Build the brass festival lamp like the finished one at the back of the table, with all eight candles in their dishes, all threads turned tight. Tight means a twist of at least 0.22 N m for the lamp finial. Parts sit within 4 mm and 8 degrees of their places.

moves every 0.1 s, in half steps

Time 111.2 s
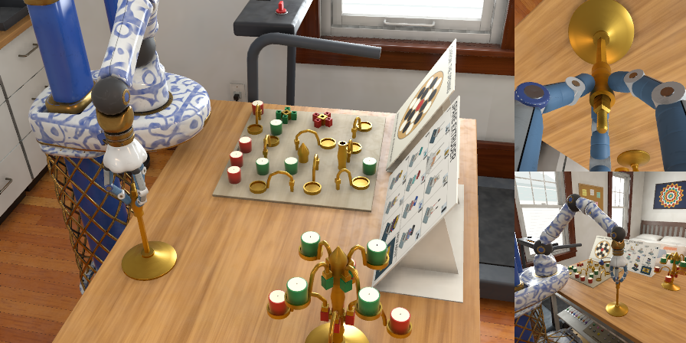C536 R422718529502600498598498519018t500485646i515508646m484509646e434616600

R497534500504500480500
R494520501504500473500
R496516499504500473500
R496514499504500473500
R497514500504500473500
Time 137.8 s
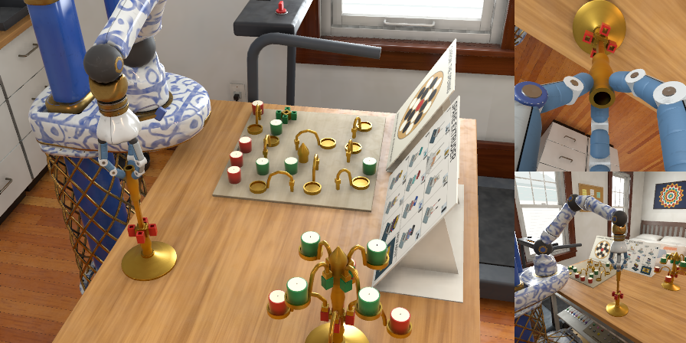C536 R422700529502600499484499401018t500484646i516509646m486508646e441615605

R500564500
R500570500
R500568500m509496496
R499554502
R500540503t500506497i492495496m507497497
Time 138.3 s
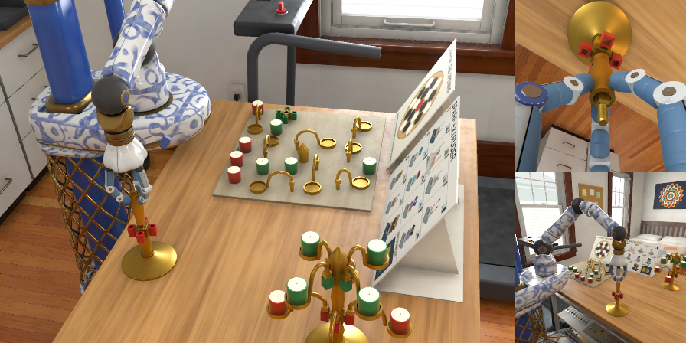C536 R422715529502600499484500401018t500484646i516509646m486508646e443620600

R500520500t500502499i497498499m502499499
R500506500t500499500i501500500m499500500
Rt500499500i501501500
Rt500498500i502501500m499501500
Rt500498500m498501500
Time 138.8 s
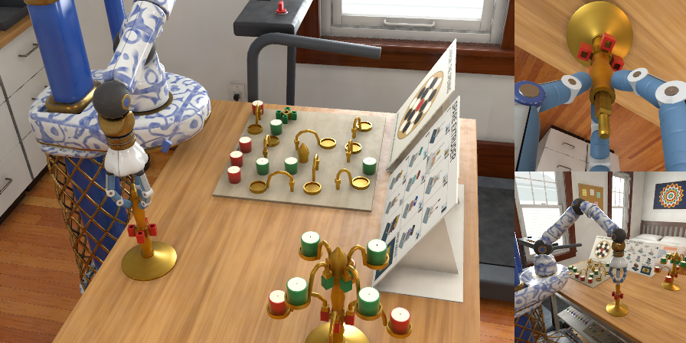C536 R422718529502600499484499401022t500482647i518510647m484509646e443621599

Rt500494500i504502500m495503500
Rt500493500i505503500m494504500
Rt500494500
hold
hold
hold
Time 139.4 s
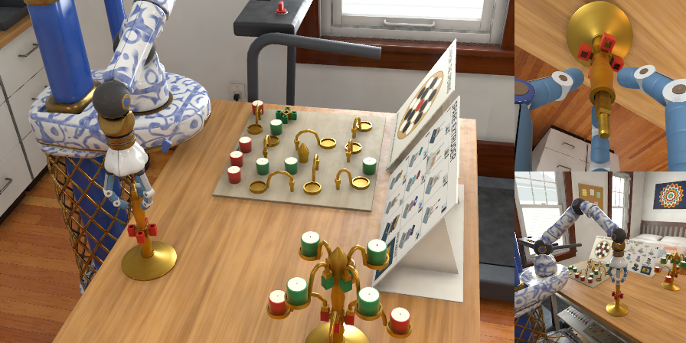C536 R422718529502600499484499401036t500474647i523513647m478513646e443621599

R500476500
R500450500
R500428500
R502414501t500497500i502501500m497502500e494478526
R513406513502494504500t500495500i504502500m496503500
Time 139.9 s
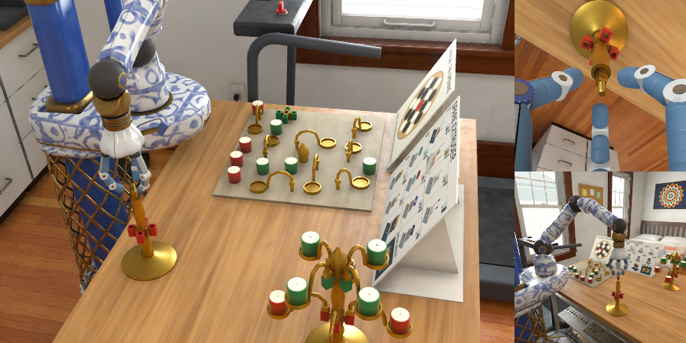C536 R422707529502600499484499401037t500474647i523513647m478513646e441616604

R531408528503484505500
R560442556502470504500
R585480579502458501500
R598498592502452501500m499500500
R600502593503450500500
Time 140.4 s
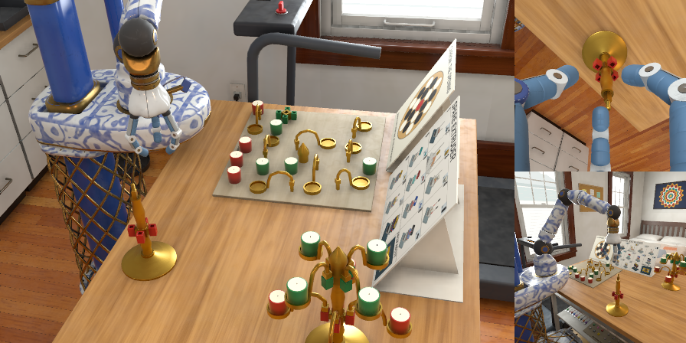C536 R439692545500600499513499401046t500469647i527515647m474516646e440606623

R600502596501450498500
R600502596501450498500
R597502596503450500500
R595506595502450501500
R592510600501450498500
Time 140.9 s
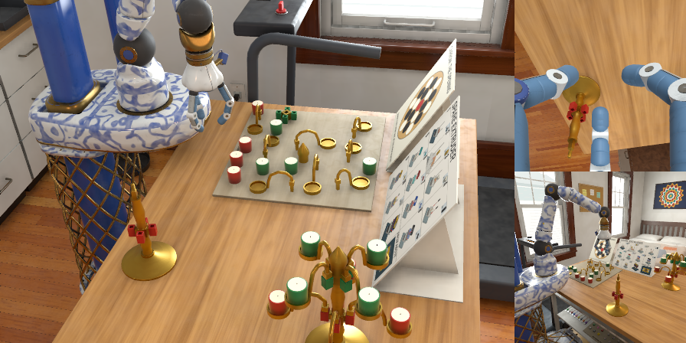C536 R465693570499600499556500417046t500469647i527515647m473516646e431600638

R585514608501450498500
R576518610503450500500
R570524613503448500500
R562530617501448498500
R555536619501448498500
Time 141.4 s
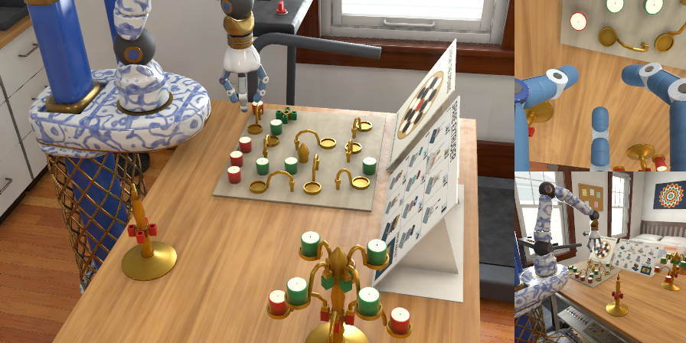C536 R483697597500600499585500448046t500469647i527515647m473516646e427598644

R547540620503450500500
R538544621503450500500
R534546623501450498500e520506532
R532548623501452498500
R532548623503452500500
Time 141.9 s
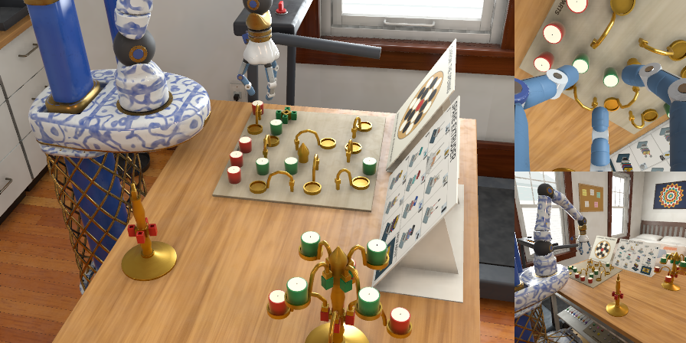C536 R495710633500600499600500496046t500469647i527515647m473516646e432599652

R531548620503452500500
R533548622501452498500
R533550622501452498500
R533552619503452500500
R530554609503456500500
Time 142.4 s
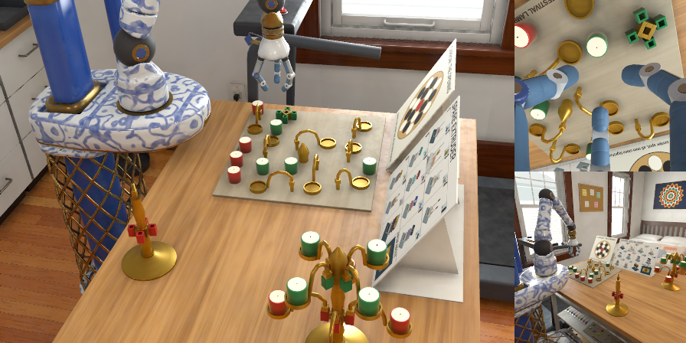C536 R502722662500600499593501536046t500469647i527515647m473516646e444605663

R521562582503466500500
R514568553501478498500
R508558525
R504544508501498498500
R501524498
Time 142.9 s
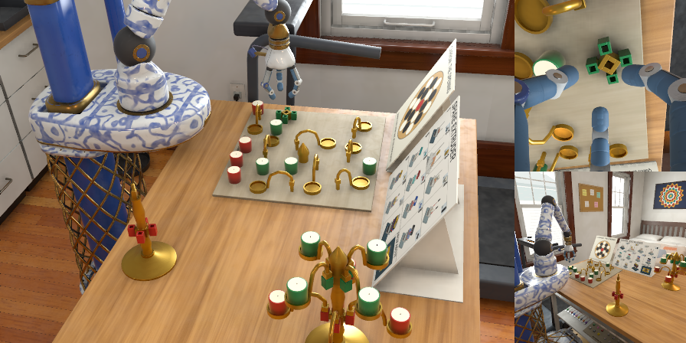C536 R506738678500600499583500556046t500469647i527515647m473516646e455613671

hold
hold
hold
R500524500
R500548500
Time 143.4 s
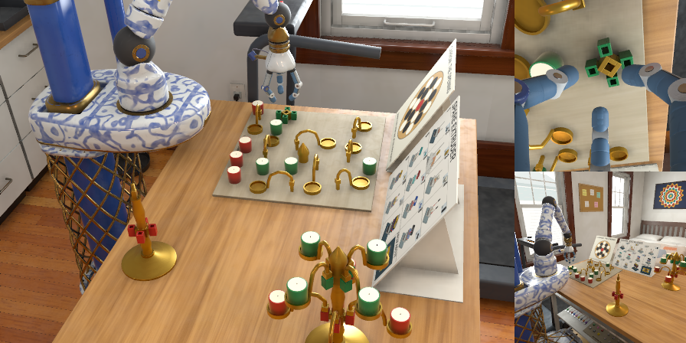C536 R506741678500600500583500556046t500469647i527515647m473516646e457614671

R500564500
R498568499t500503500i497499500m502499500
R498558499t500505500i495498500m504498500e534534512
R501540498t500505500e524526509
R500520500t500505500i496497500m504498500
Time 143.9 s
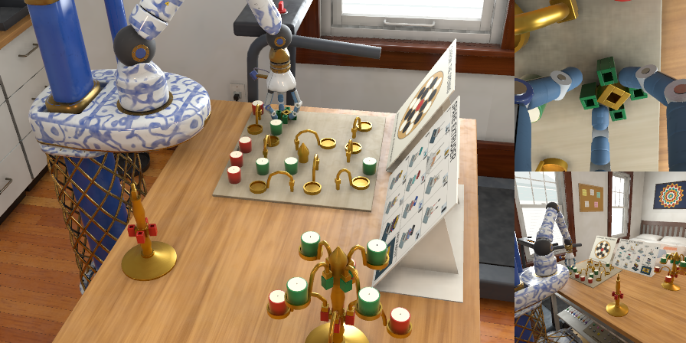C536 R506756678500600500583500556039t500473647i523514647m476514646e466623674

Rt500505500i496497500m504498500
R502498501t500505500i496497500m504498500
Rt500505500i500500499m500499500
R502500501t500505500i500501500m499500500
R502500501t500505500
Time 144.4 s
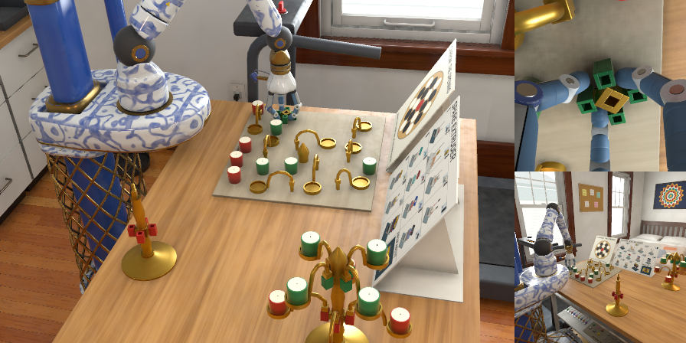C536 R507757678500600500583500556031t500480647i522512647m478512647e466624674

Rt500505500i500501500
R503500500t500505500
R503500500t500505500
R502500501t500505500
Rt500505500
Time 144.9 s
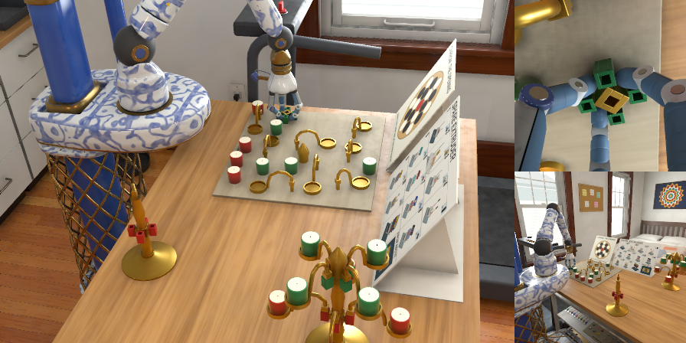C536 R507757679500600500583500556026t500489647i522512647m477513647e467624674

Rt500505500
Rt500502500i499500500m501500500
Rt500505497i493496497m508496497
Rt500509494i486491494m515492494
Rt500513492i482489491m518490491
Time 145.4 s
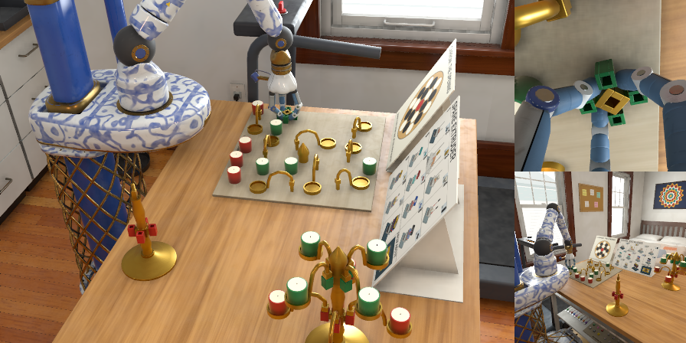C536 R507757679500600500583500556019t500493645i520512646m480511646e467624674

hold
hold
hold
R500476500
R500450497
R495426491
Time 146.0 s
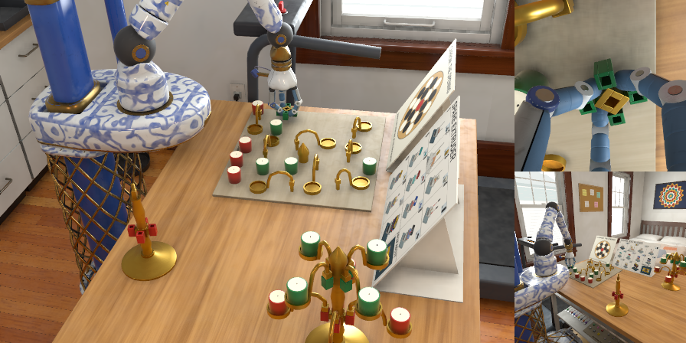C536 R507753679500600500583500556018t500494645i519511646m481511646e464621673

R486416476500502500500
R467428440500508500500
R449448405500512500500
R438462389502514501500
R435466386499514502500
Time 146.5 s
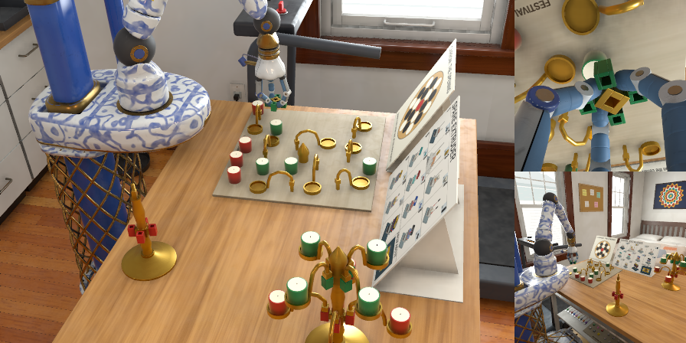C536 R497736661501600501587499549018t500494645i519511646m481511646e450607661

R435466386499514502500
R435464386499514502500
R435464383499514502500
R435466383499514502500
R436466384499514502500
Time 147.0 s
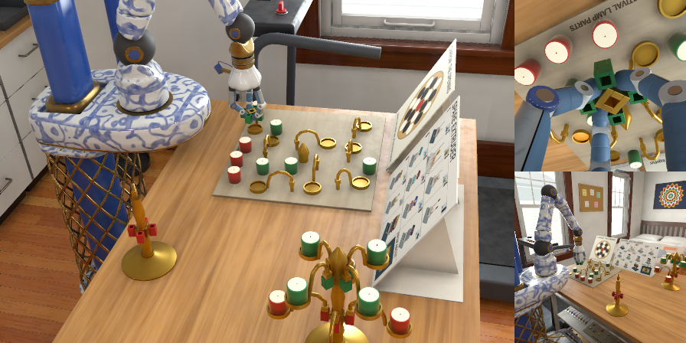C536 R481727631501600501592499538018t500494645i519511646m481511646e434600648

R436466384499514502500
R436466384499514502500m514490493
R438464383499514502500
R438464383499514502500
R435466383497514503500
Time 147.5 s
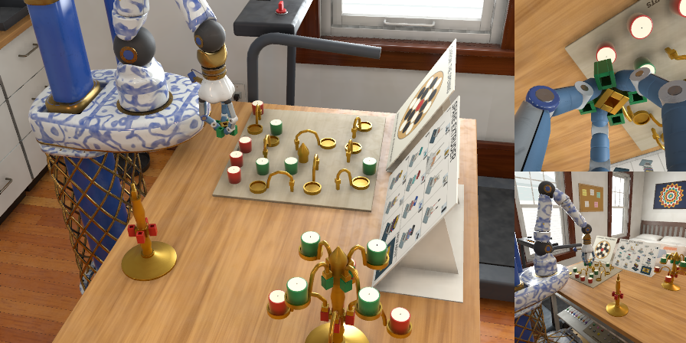C536 R464718600501600501597499526018t500494645i519511646m481511646e424598641

R435466383496514502500
R436464382497512500500e518506478
R436464382499514502500e529510470
R438464383499514502500
R436466382499514502500
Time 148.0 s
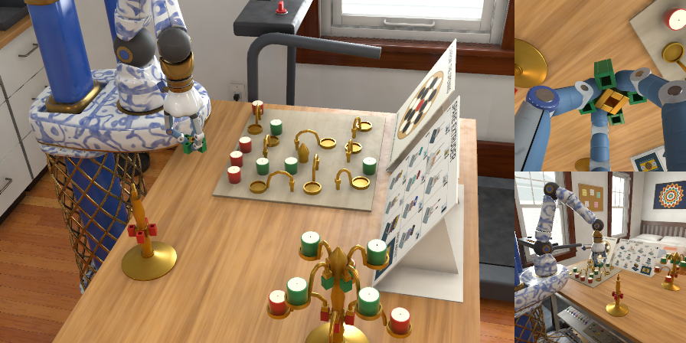C536 R449710573500600501599499515018t500494645i519511646m481511646e428600633

R435466383497514500500
R437466387496514502500
R440466393499512502500
R449470407499510502500
R459476423497510500500i485489492
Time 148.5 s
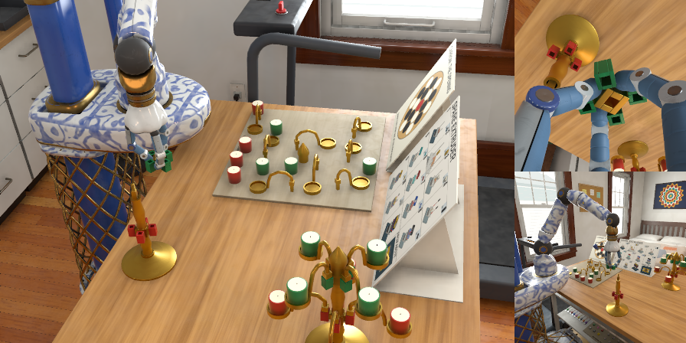C536 R433701543500600501600500503018t500494645i519511646m481511646e434607616

R468482444
R477488461498504499500
R489492481
R497496495
hold
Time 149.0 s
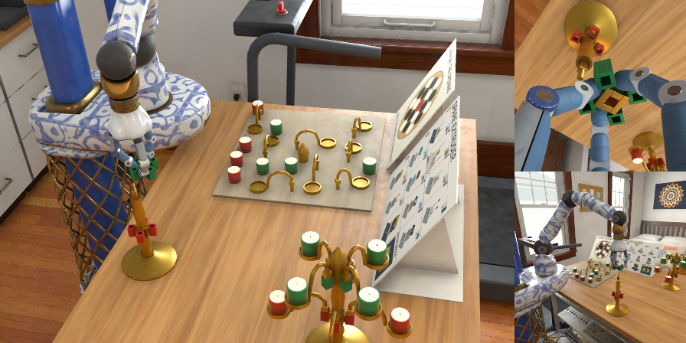C536 R427698532500600500600500499018t500494645i519511646m481511646e434610609

hold
R485504493
R470510486500500497500e498512480
R464514481
R470516483500500497500
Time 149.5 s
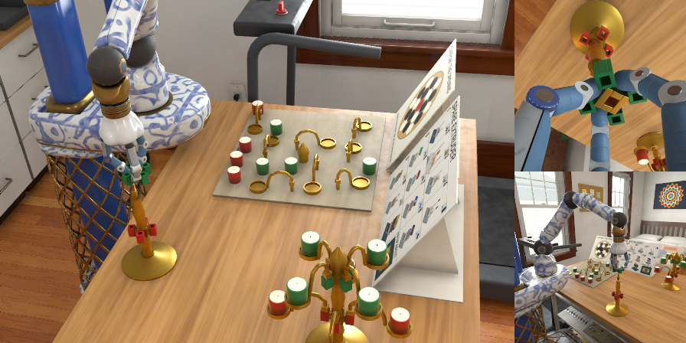C536 R423700530502600500600498499018t500494645i519511646m481511646e434612606

R481518492500500497500
R493520497
R498520499
R500520500
R499522502
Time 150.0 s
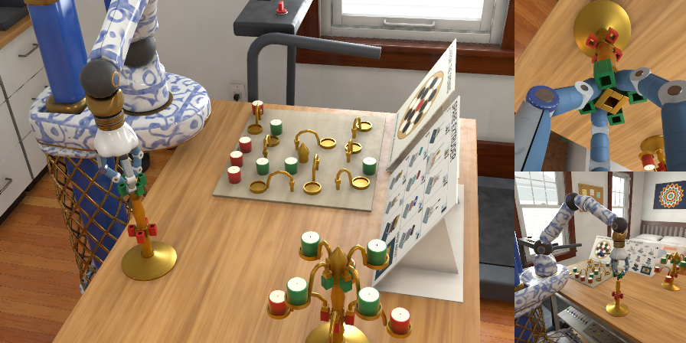C536 R419706528503600500600497499018t500494645i519511646m481511646e433614602

R500522500
R500524500
R500524500t500508496i489492494m511493495
R500516500t500503498i496497498m504498498
Rt500499500i500501500m499500500
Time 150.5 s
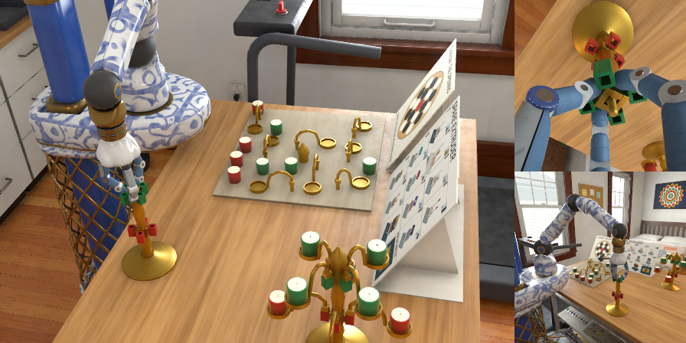C536 R419712528503600500600497499018t500493645i520511646m481511646e434616600

Rt500499500i501501500m499500500
Rt500498500i501501500m498501500
Rt500497500i502501500m498501500
Rt500491500i505503500m495503500
Rt500477501i511507500m489507500
Rt500474500i515510500m486509500
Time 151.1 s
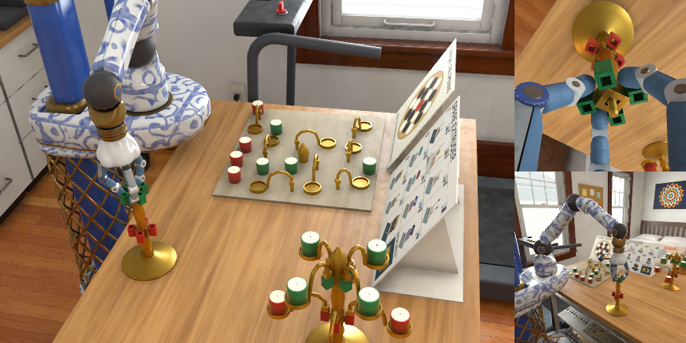C536 R419712528503600500600497499029t500486645i524513646m476513646e434616600

Rt500483501i510506501m491506501
Rt500494500i503502500m497502500
Rt500500501i498499500m502499500
Ri496498500m503498500
Ri496497500m504498500
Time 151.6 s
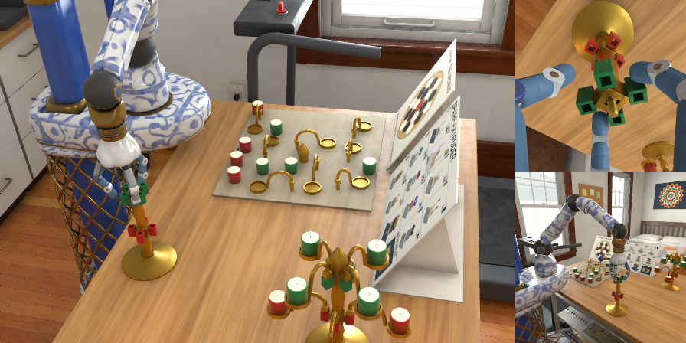C536 R419712528503600500600497499057t500466647i533519646m467519646e434616600

Rm503498500
hold
hold
Ri499500500
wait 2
R500478500
R503458503t500502500i498499500m502499500
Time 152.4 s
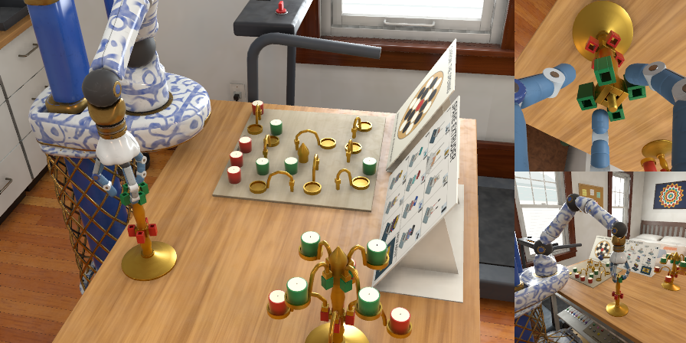C536 R419709528503600500600497499052t500466647i529517646m470517646e434615601

R519454518500502500500t500503499i497498499m503498499
R540466537500506500500t500508498i491495498m509495498
R565492560502510501500t500502500i499499500m501499500
R582518577502512501500t500505499i494497499m505497499
R593532583500512500500t500497501i503502501m497502501e526480560
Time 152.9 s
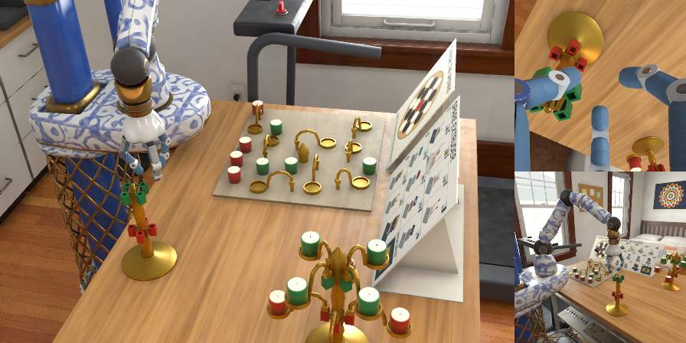C536 R434707542502600500600498491039t500472646i523514645m476514645e436609614

R593536585500512500500
R591536584502512501500i504502501
R591534584503512500500
R591534584503512500500t500499500
R593534585500514500500
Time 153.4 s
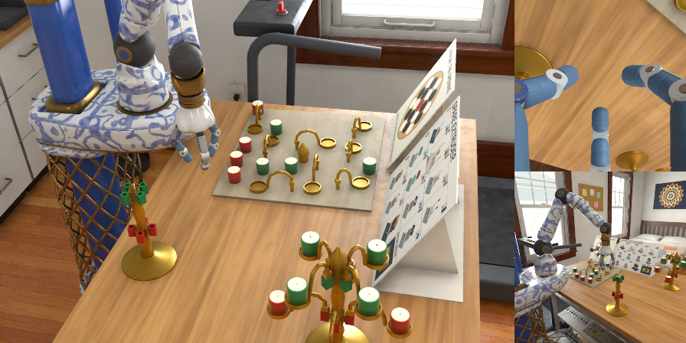C536 R459716565501600500598499480046t500469647i527516646m473516646e441605627

R591534584500514500500
R591534584500512500500e534508540
R591534584501512498500e540512543
R592534587501512498500
R590534586503512500500
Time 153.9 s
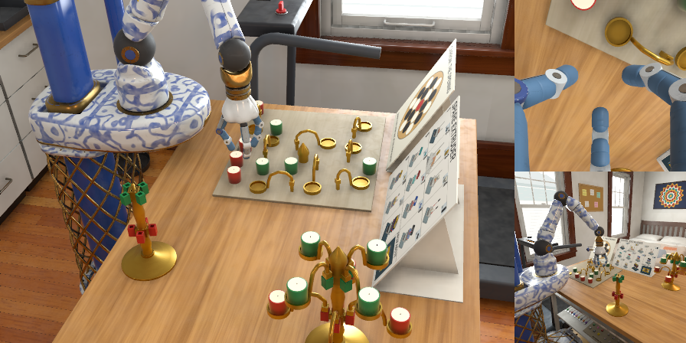C536 R483725588501600500595499468047t500468646i527516646m473516646e451608639

R591534584500514500500
R593534583500514500500
R591532584501512498500
R588532582501512498500
R584532578501512498500
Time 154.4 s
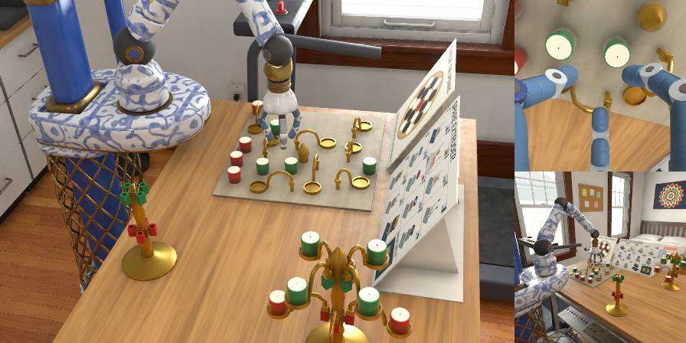C536 R507734610500600500590500457047t500468646i527516646m473516646e463615651

R574528567501510498500
R561522555501508498500e530534537
R545516539500506500500e523526529
R530510527e515516517
R516504513501502498500e505506507
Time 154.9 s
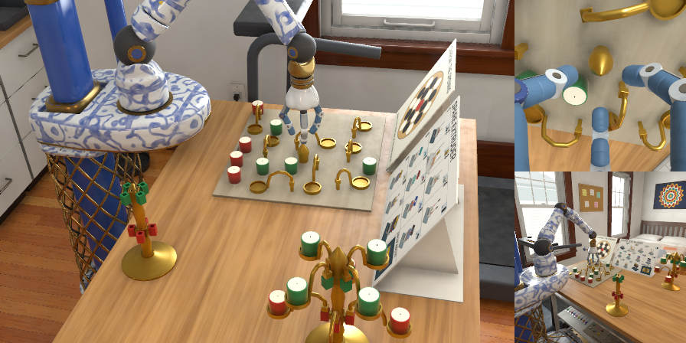C536 R519739622499600500588501452047t500468646i527516646m473516646e471623659

hold
hold
hold
R498516496
R497532495
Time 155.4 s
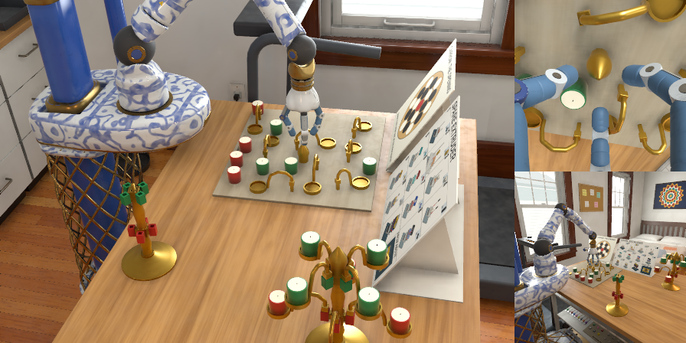C536 R519742622500600500587500451047t500468646i527516646m473516646e471624659

R497546497
R497554500
R500556500
R500550497t500502500i498499500m502499500
R498538499t500505500i496498500m503498500
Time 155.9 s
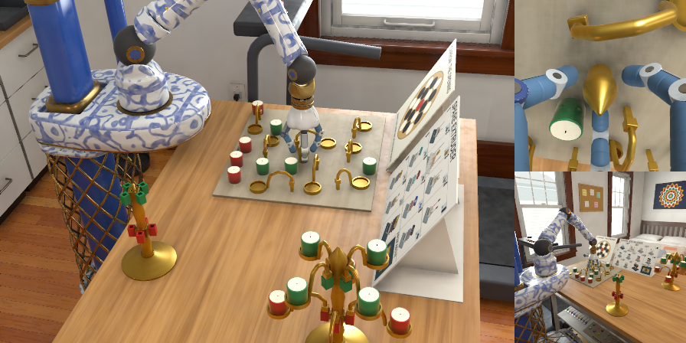C536 R519754622499600500587501451046t500469646i527515646m473516646e477631656

R500524500
R500512500t500505500i496498500m503498500
R500504500t500505500i496498500m503498500
Rt500505500i496498500m503498500
Rt500505500i496498500m503498500
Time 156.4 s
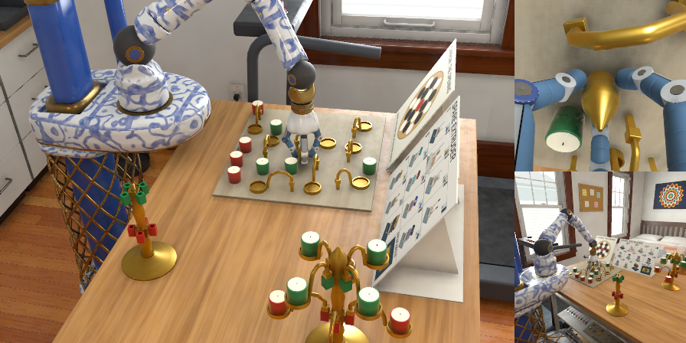C536 R519758622500600500587500451032t500478646i520512646m478512646e479633655

Rt500505500i496497500m503498500
Rt500505500i496497500m503498500
R500500500t500499500i499499500m503498500
Rt500499500i501500500m504498501
hold
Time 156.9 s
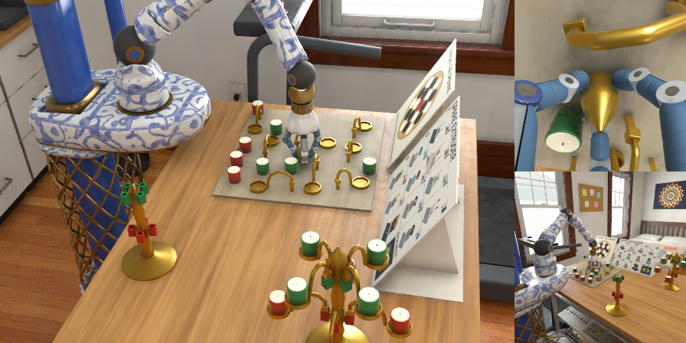C536 R519758622500600500587500451026t500479647i519511647m482510647e479633655

Rm504498500
Rt500505498i494497497m504498497
Rt500507497i491495496m507496496
hold
Rt500507497i491494496m508495496
Rt500508497i490494496m509494495
Rt500509496i489493495m510494494
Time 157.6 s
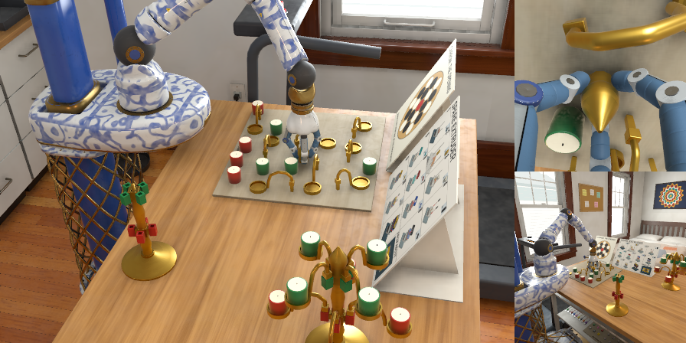C536 R519758622500600500587500451022t500481646i517510646m484509646e479633655

Rm510494495
hold
hold
R500476500
R498450499
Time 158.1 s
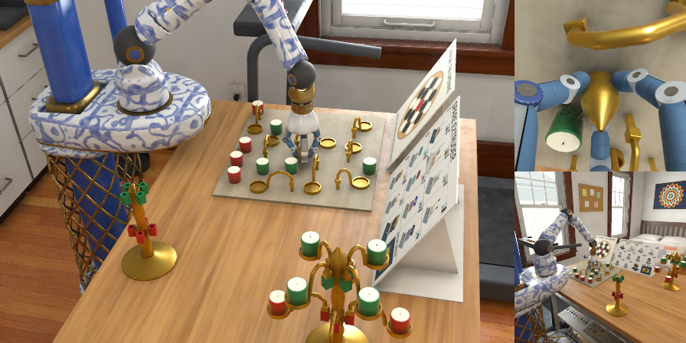C536 R519756622500600501587501452022t500481646i517510646m484509646e478632656

R492426494498496499500
R481414482500488500500t500509496m510493495e457448506
R454420455500474500500t500511496i487492494m511492494
R427436431499458502500t500512495i486491493m513491493
R411446416499450502500t500513494i485490491m514491492
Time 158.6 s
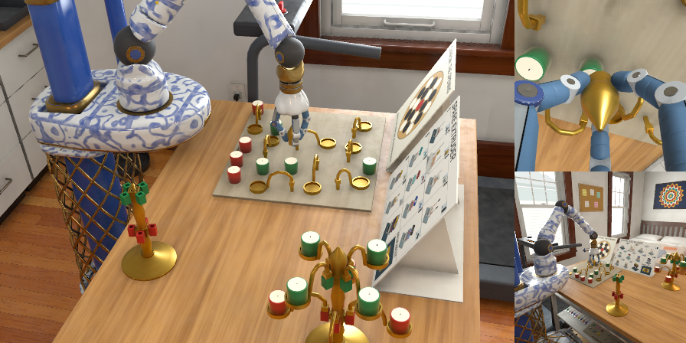C536 R510737613501600500595499468022t500481646i517510646m484509646e466618652

R408448413500448503500i485490492
R408448413500448503500
R409448412502448501500
R410450412500448500500
R408450413499448502500
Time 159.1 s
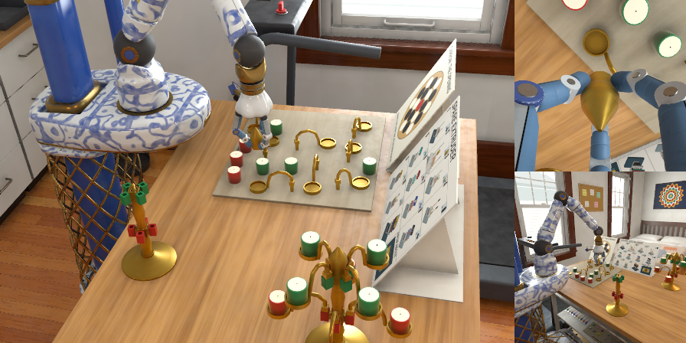C536 R486724590501600501599499515021t500481646i516510646m484509646e449607638

R410448414499448502500
R410448412500448503500e457486470
R410448412499448502500
R410450414499448502500
R408448413499448502500
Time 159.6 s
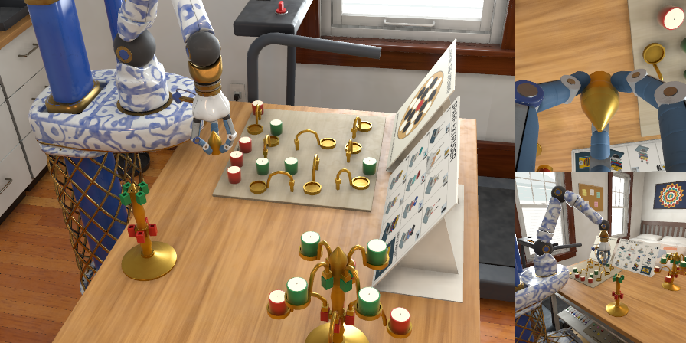C536 R465712569501600500583499555021t500481646i516510646m484509646e436603629

R410448412499450502500
R411450413499448502500m513491493
R410452414499450502500
R410462414499456502500
R413476417500464500500
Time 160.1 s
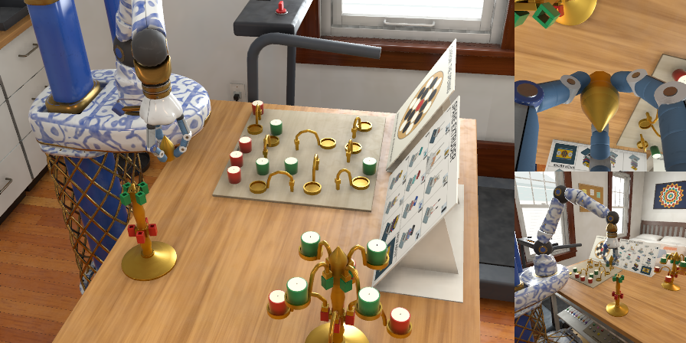C536 R439698544500600500547500588021t500481646i516510646m484509646e430604618

R424492426500474500500
R437504438499486502500
R453510457499494502500e501522460
R467510471
R484506485
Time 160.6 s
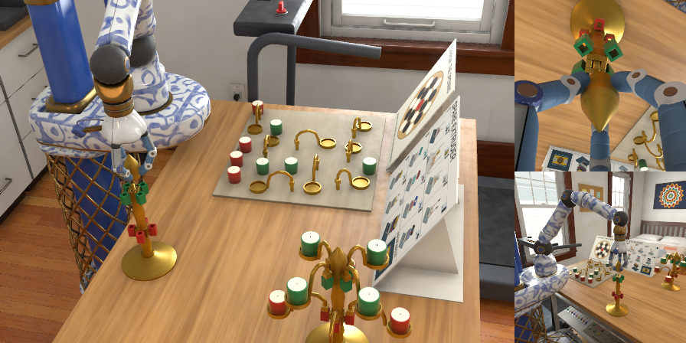C536 R423699529500600501535499594021t500481646i516510646m484509646e429611605

hold
hold
hold
R500508500497500503500t499513494i486489491m512491493
R502516501496500505500
